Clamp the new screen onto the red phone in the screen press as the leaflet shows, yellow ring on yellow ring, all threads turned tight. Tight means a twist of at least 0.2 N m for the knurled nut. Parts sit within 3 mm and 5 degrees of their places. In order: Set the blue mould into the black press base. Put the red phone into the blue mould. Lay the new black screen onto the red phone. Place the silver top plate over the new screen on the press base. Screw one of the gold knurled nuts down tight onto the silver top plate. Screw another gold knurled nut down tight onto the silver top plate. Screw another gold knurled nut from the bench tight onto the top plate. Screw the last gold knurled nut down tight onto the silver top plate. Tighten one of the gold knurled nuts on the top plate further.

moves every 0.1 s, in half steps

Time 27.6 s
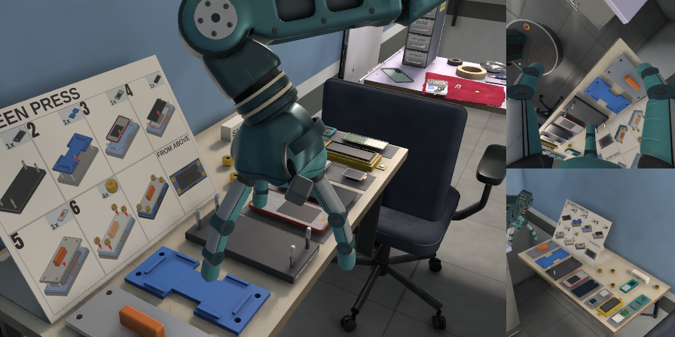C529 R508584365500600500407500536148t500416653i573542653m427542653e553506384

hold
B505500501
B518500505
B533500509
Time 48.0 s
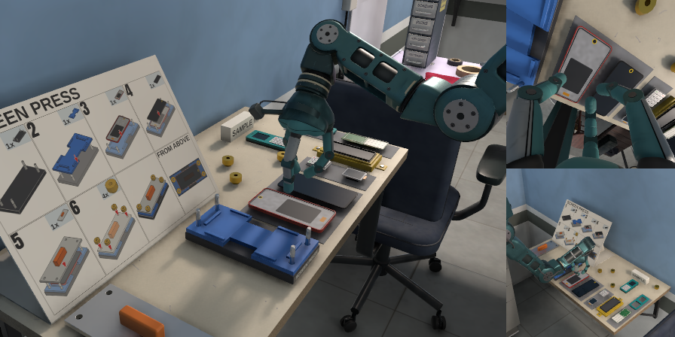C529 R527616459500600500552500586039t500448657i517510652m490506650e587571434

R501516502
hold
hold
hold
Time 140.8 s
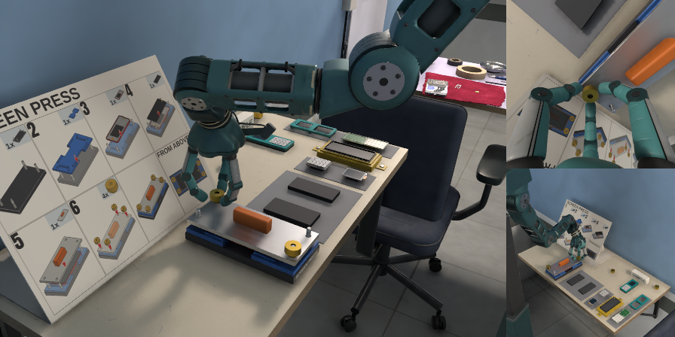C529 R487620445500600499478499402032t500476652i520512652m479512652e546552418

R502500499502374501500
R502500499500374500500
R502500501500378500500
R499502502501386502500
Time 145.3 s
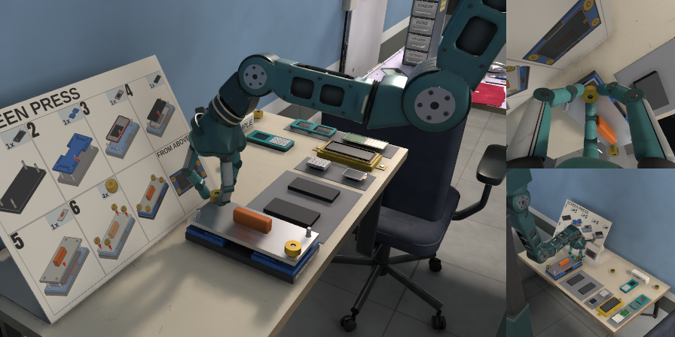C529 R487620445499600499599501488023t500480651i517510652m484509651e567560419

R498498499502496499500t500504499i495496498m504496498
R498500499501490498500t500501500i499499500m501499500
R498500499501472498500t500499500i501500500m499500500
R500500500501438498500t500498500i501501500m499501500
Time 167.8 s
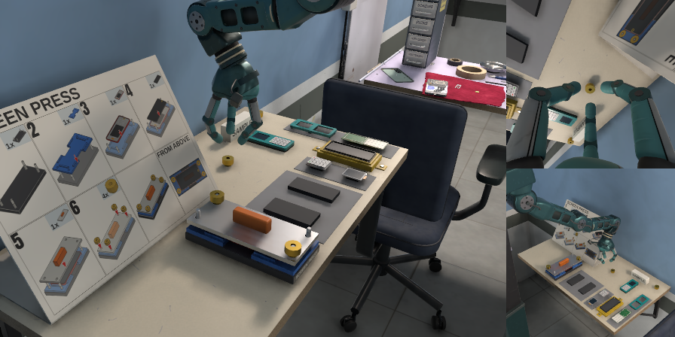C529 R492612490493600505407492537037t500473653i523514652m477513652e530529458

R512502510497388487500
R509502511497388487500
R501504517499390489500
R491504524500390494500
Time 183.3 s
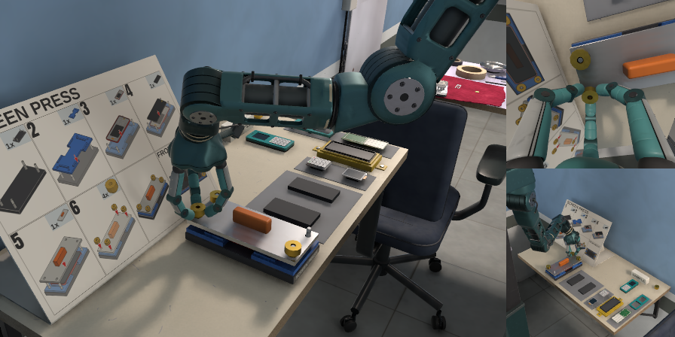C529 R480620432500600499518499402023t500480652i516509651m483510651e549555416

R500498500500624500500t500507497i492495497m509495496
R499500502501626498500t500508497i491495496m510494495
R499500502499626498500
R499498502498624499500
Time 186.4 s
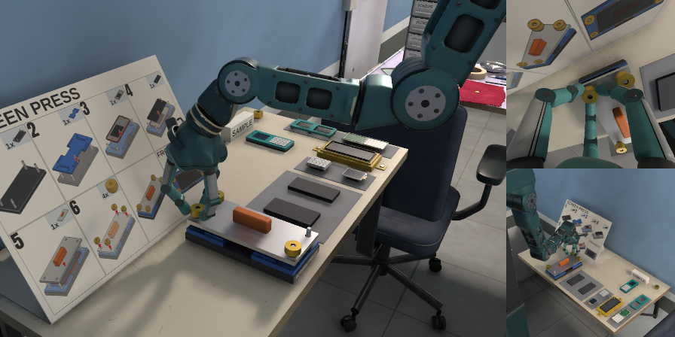C529 R480620433500600500600500506023t500480652i516509652m483510652e562560421

Ri495496497
Rt500505498i496496498m505497498
R500498500500496500500t500502499i498498499m502499499
R500498500500488500500t500499500i501500500m499500500
R500498500500458500500m499501500
R500500500500422500500t500498500i502501500m498501500
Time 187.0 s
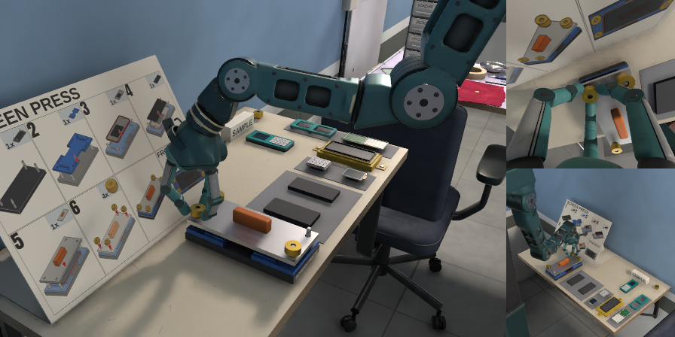C529 R480620433500600500598500519025t500479652i517510652m482511652e562560422

R500502500500396500500t500498500i502501500m498501500
R500500500500384500500
R499500502500378500500
R498500501500374500500i501501500
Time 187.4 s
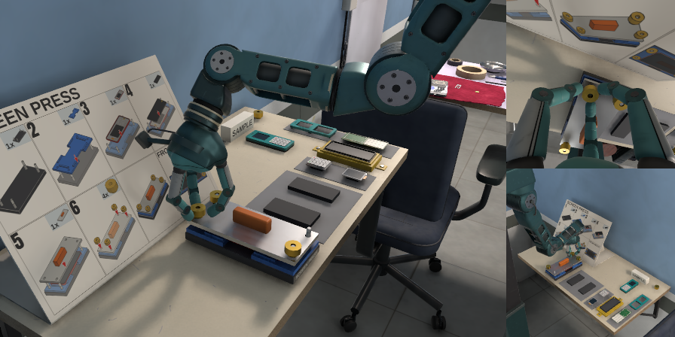C529 R480620432500600500565500576029t500477652i519511652m480511652e553556427

R498500499500374500500t500499500i502501500
R498498499500374500500m499500500
R500498500501374498500
R500498500501374498500
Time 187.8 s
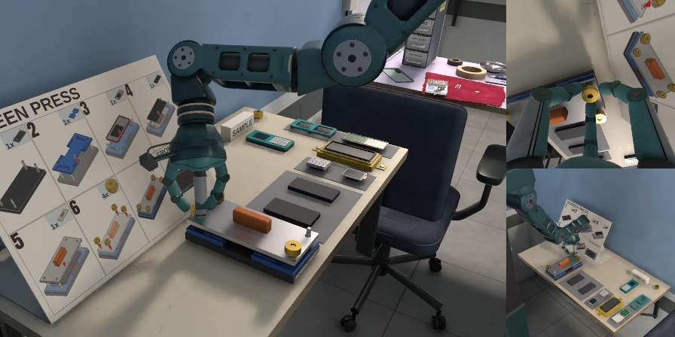C529 R480620433499600501470499595031t500476652i521512652m480512652e537547431

R500500500501374498500
R499500498500374500500
R499498498500374500500
R501498498501374498500
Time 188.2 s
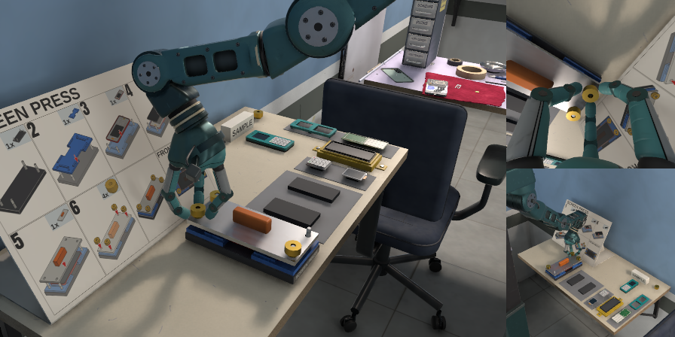C529 R480620433499600500407499536032t500476652i521512652m479512652e524537428

R501500498501376498500
R501500498500374500500
R501500498502374501500
R502500499502376501500
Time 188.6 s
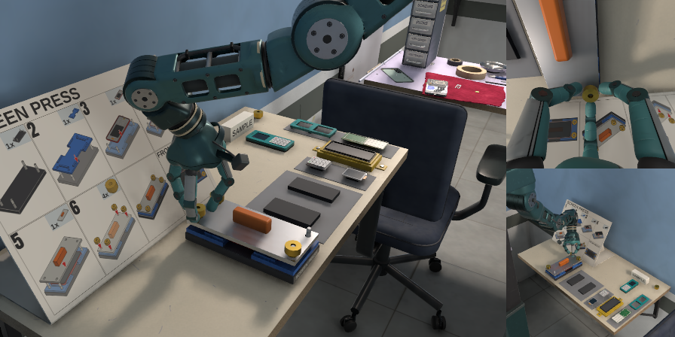C529 R480620432499600499414499450032t500476652i521512652m479512652e527541420

R502500499502376501500
R502500501502374501500
R502500501502374501500
R502502501502374501500
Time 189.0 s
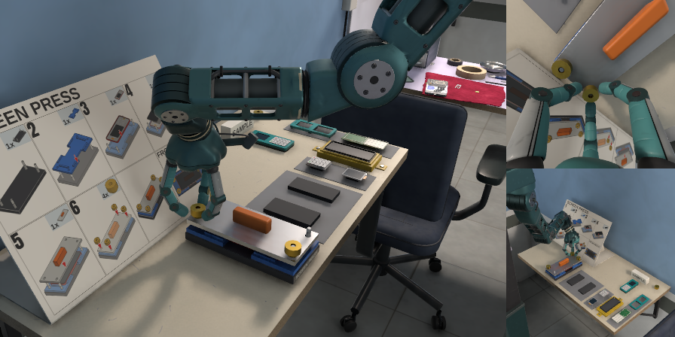C529 R480620432500600499485499401032t500476652i521512652m479512652e542552416

R502502501500374500500
R502500501500376500500
R502500501500378500500
R502500501499386502500
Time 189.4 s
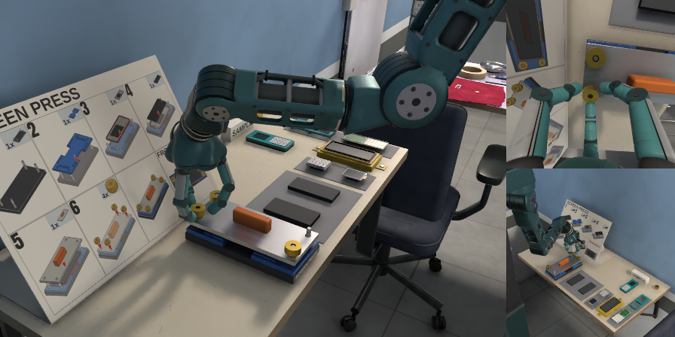C529 R480620432501600500567499426032t500476652i521512652m479512652e557559417

R499500502501400502500
R499500502501438502500
R499500502499474502500
hold
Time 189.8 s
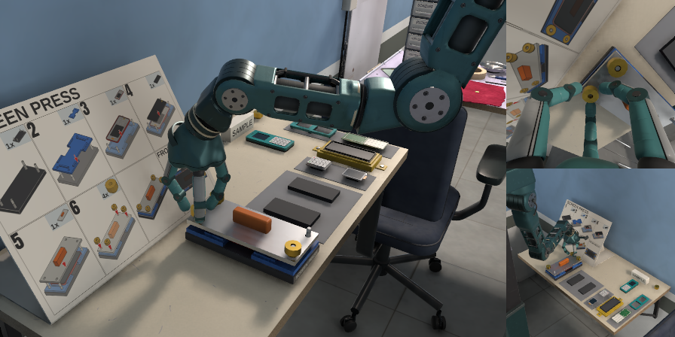C529 R480620432500600500594500465032t500476652i521512652m479512652e562560419

hold
R500500500500502500500t500503500i498499500m502499500
R502500501501504498500t500505500i497498500m504498500
R502500501501512498500
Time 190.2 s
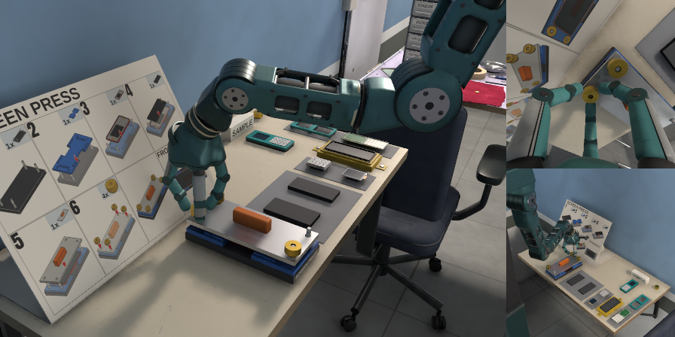C529 R480620433500600500593500464028t500478652i520511652m481511652e562560419

R500500500500526500500t500501500i499500500m501499500
R501502498500558500500t500503498i496498498m504497498
R501502498500590500500
R500500500500610500500t500504498
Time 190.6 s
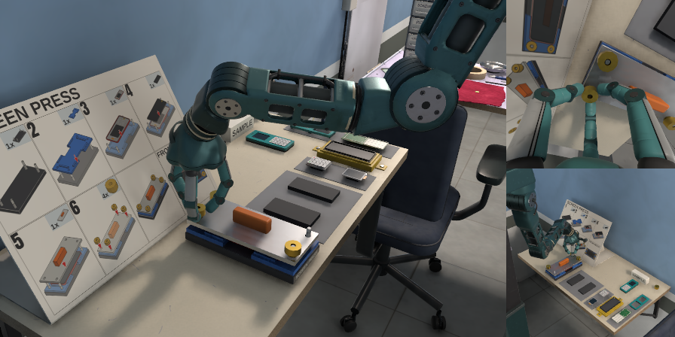C529 R480620432500600500573500432024t500479652i517510651m482510652e559559418

R498500499500620500500t500505498i497498499m505497498
R498500499500624500500t500505498i496498498m506497497
R498498499500626500500t500506498i495497498m507496497
R500498500500624500500t500507497i494496497m507495496
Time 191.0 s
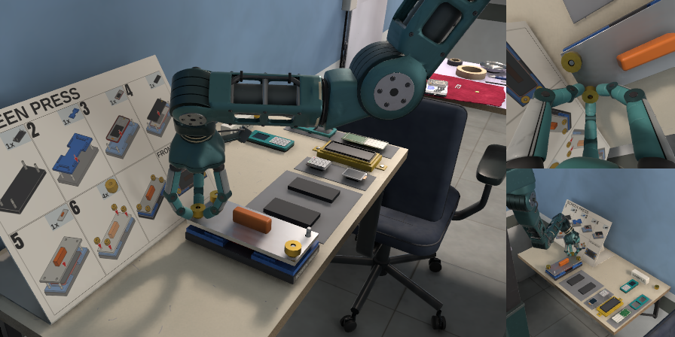C529 R480620432499600500496500400023t500480652i516509651m483510652e545553416

R499498502499624498500i493496497m508495496
R499498502499626498500t500507497m509495496
R499498502500626500500
R499498502500624500500i493495497
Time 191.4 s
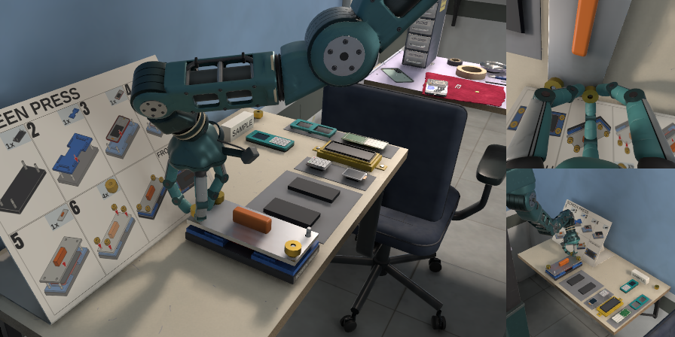C529 R480620432499600500420499440022t500480651i516509651m483510651e529542419

R499498502498624499500
R501498502498626499500
R501498502498626499500
R501498502498624499500
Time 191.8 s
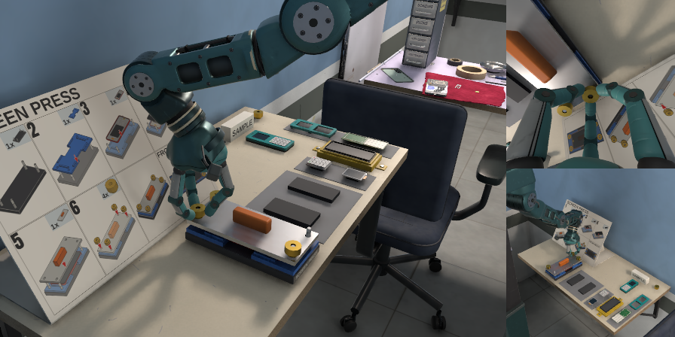C529 R480620432500600500403500524022t500481651i516510651m483510652e522535427

R501498502499626502500
R502498501499626502500
R502498501499626502500
R501500502499624502500
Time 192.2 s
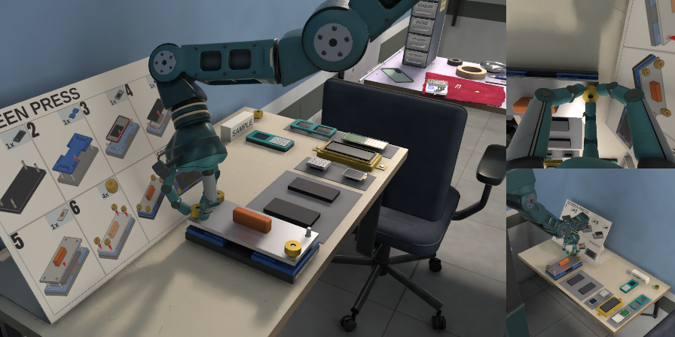C529 R480620432501600501457500590022t500481652i517510651m484509652e533544431

R501500502499626502500
R502498501499626504500i492494496m507495496
R502498501499626504500
R502498501501626504500
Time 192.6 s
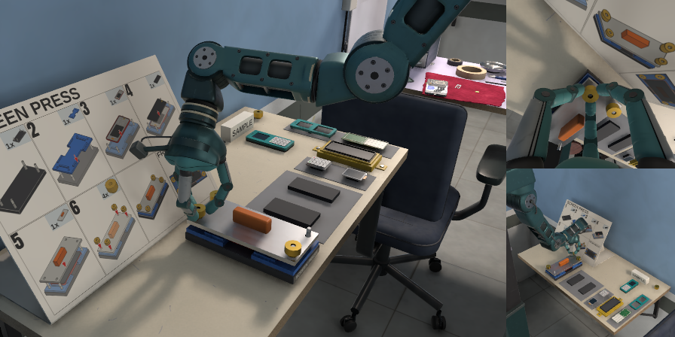C529 R480620432501600500542500591022t500480652i516510651m484509651e549555428

R502498501501626502500
R502498501501622502500
R500498500501612502500i493494496m507495496
R500498500501590504500i493494496m507495496
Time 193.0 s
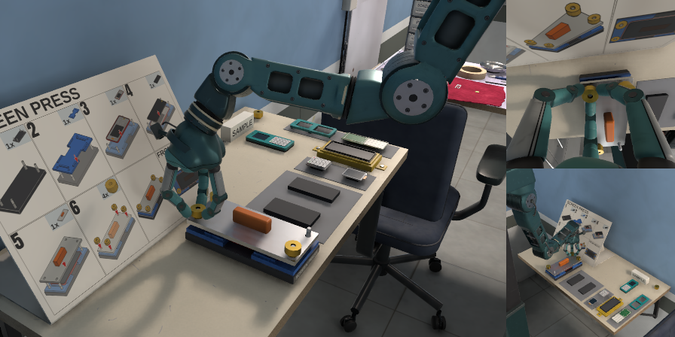C529 R480620432502600499596498529022t500480652i516509651m484509651e560559423

R500496500501552504500i493494496m507495496
Ri493494496m507495496
Ri493494496m507495496
Rt500506498i495495497m506495497
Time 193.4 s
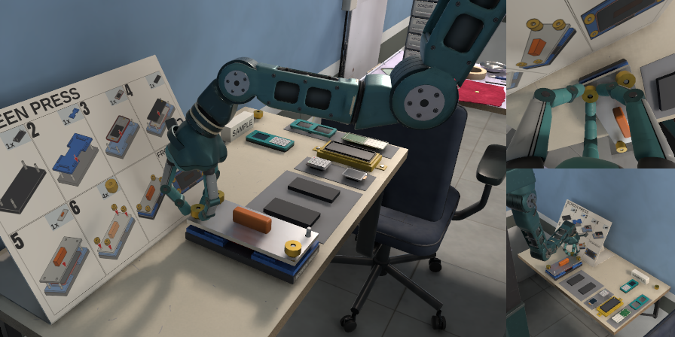C529 R480620432500600499600500506022t500480652i516509651m483510651e562560421

R500498500502498501500t500503499i497497498m504497498
R500498500502492501500t500501500i499499500m501499500
R500500500502474501500t500499500i501500500m499500500
R502500501500440500500t500498500i501501500m499501500
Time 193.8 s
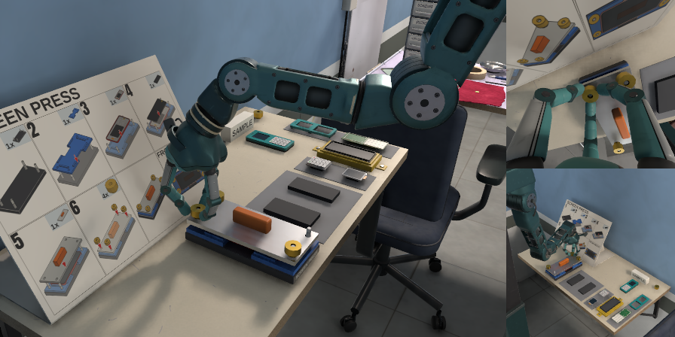C529 R480620432500600500599500514024t500479652i517510652m483510652e562560421

R501500502500410500500m498501499
R499500502500390500500
R498500501500380500500t500500499
R498500499500374500500
